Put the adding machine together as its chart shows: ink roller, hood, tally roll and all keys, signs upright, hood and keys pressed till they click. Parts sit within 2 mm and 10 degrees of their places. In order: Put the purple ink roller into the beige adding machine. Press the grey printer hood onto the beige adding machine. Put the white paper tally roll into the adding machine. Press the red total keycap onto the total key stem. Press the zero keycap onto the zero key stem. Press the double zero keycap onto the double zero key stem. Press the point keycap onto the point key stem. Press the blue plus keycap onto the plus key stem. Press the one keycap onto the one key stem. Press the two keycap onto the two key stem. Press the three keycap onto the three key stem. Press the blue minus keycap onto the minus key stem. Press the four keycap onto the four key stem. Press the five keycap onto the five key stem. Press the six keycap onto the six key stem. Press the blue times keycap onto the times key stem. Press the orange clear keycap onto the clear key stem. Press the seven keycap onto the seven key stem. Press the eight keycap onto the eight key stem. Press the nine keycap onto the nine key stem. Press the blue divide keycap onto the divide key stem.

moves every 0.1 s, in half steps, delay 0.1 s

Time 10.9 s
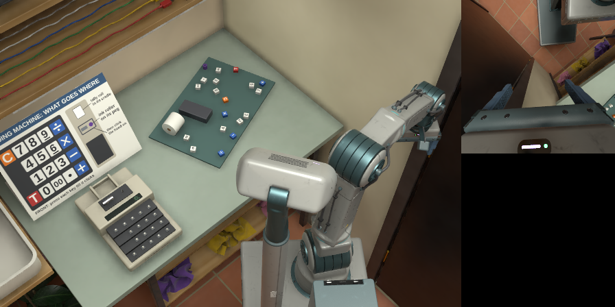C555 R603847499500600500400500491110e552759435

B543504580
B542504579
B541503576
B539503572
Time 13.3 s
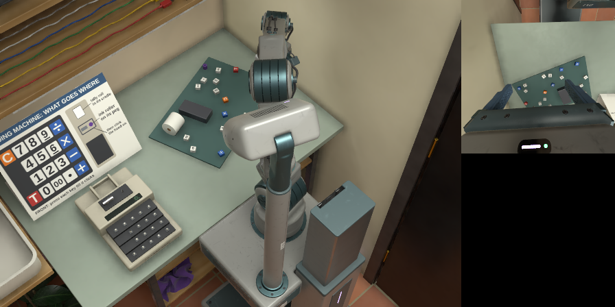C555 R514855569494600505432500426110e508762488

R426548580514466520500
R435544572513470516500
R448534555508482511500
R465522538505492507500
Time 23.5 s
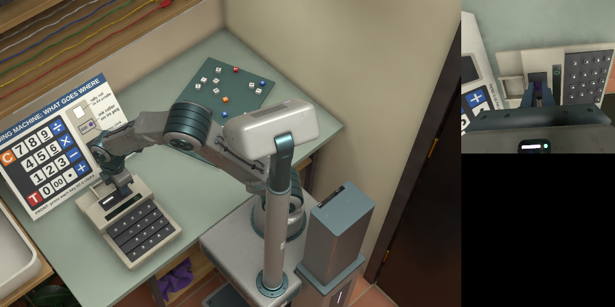C555 R403894491500600500565500424015e464778464

hold
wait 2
R500500500
hold
hold
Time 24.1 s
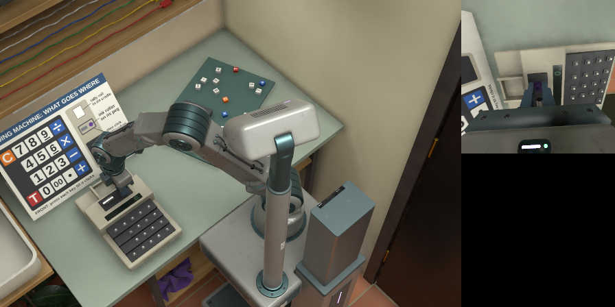C555 R403895491500600500565500424015e463778464

hold
R500500500500500500515
hold
hold
hold
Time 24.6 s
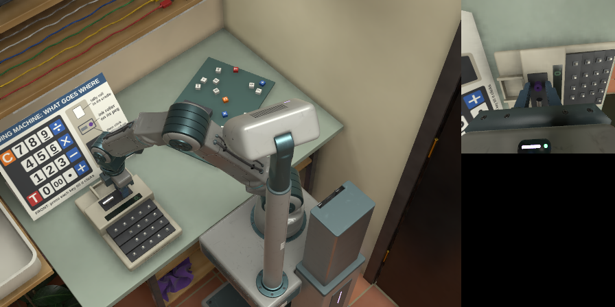C555 R403895491500600500565500424030e463778464

R503490504
R509468513
R521456533500508500500
R542464567500526500500
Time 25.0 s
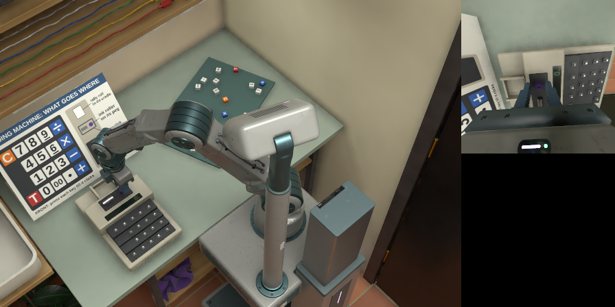C555 R404889494500600500564500423030e467776465

R559482594500546500538
R568500609500562500500
R573512610500572500500e498502531
R573514612500578500500e492508530
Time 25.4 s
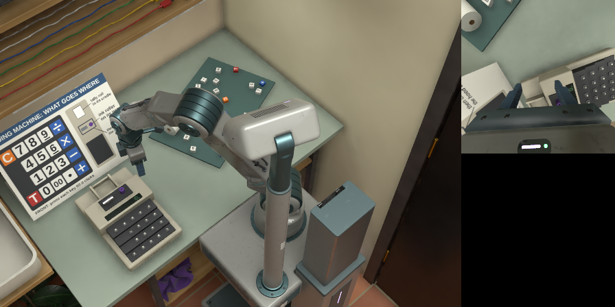C555 R416888513500600500533500406068e471773471

R573510612500578500500
R573508612500574500500
R571508612500566498500
R569512613500552498500
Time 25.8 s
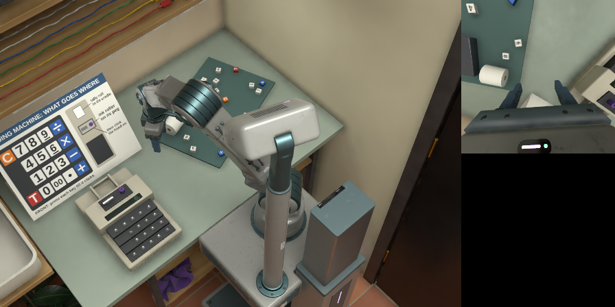C555 R434890540500600499472499404068e468776481

R566518615500536500500e482530565
R562526616
R557532615502504500500
R553536612
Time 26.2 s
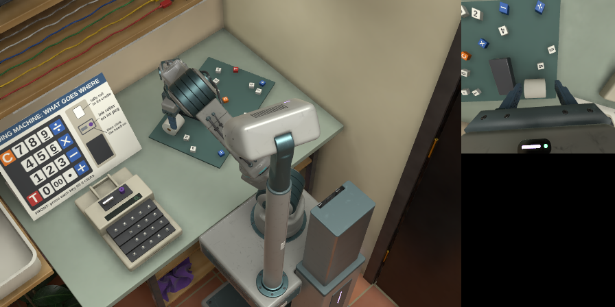C555 R447896565500600499456499410068e466784498

R546538597
R532538567
R518532537
R507516513
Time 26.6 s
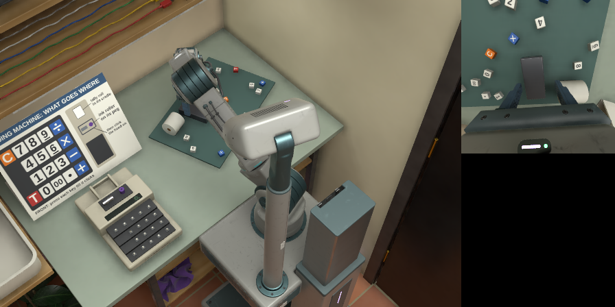C555 R454903580500600500456500410068e466792511

hold
hold
hold
hold
hold
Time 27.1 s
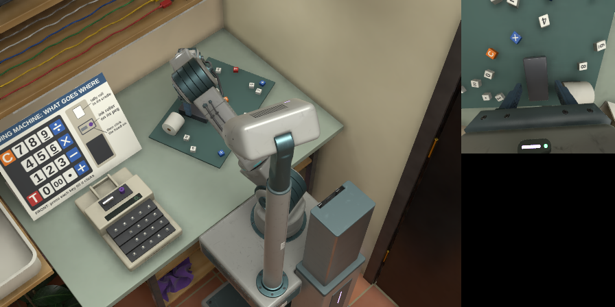C555 R454904580500600500456500410068e466792512

hold
R502514502
R505530503
R505534503e488520513
R502528500
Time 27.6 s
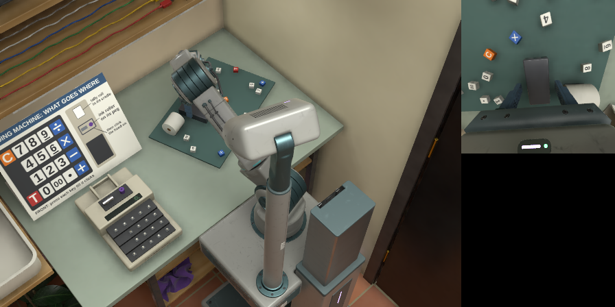C555 R455909581500600500456500410068e464794513

R500516498
R500506500
hold
R500500500500500500470
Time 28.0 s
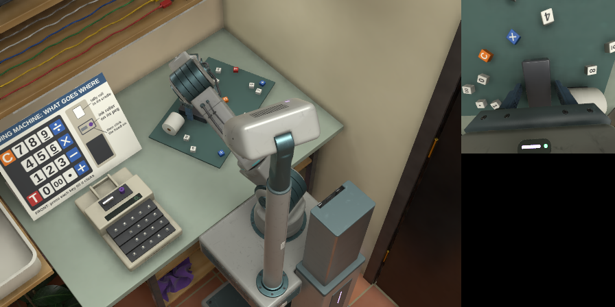C555 R455911581500600500456500410068e464795514

R500500500
hold
hold
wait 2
R500470498500498500500
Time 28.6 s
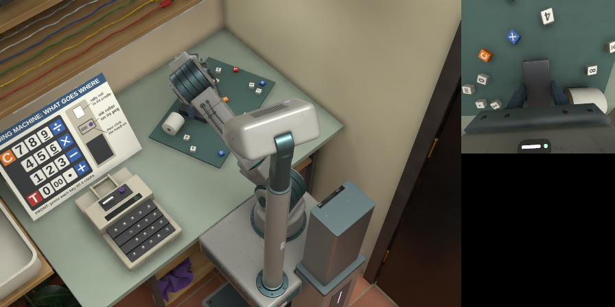C555 R455911581500600500456500410049e464796514

R497438495500496500500
R485408476500486500500
R470400453500478500500
R454418423500470500500e517444423
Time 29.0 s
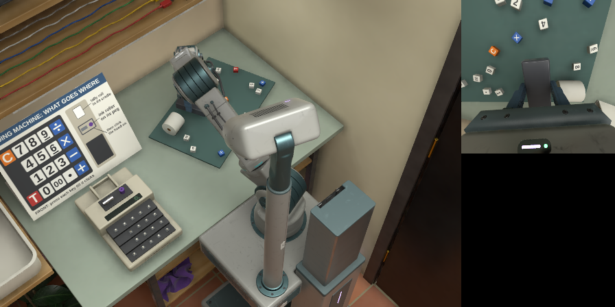C555 R451894576500600500465500406049e468785505

R441448399500466498500
R431472387498462498500
R428480386498458500500
R430484385500456500500
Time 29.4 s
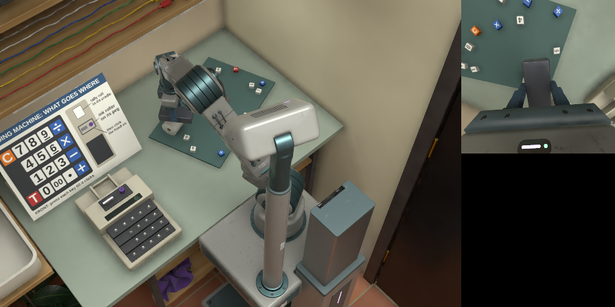C555 R438886553500600500493500400049e471776489

R428484384500456500500e508480439
R428484384498454500500e505484442
R428484384498454500500
R430484385500456500500
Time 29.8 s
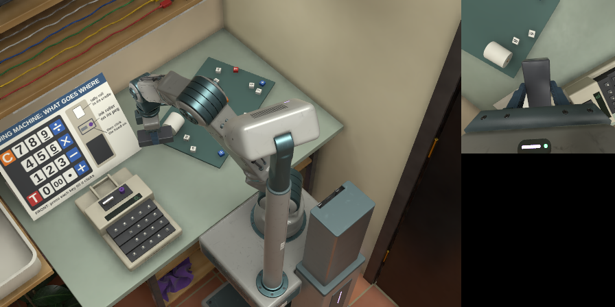C555 R423882528500600500526500404049e473772477

R430482385500458500500
R428482386500460500500
R428484386500464500500
R431496387498468500500e482510459
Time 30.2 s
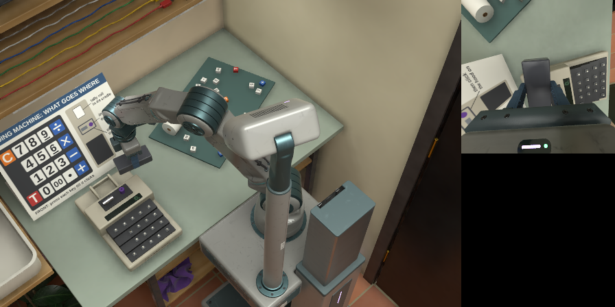C555 R408879503500600500553500415049e473772468

R437508396498474500500
R455526427500484500500
R476534460500492500500
R491526487
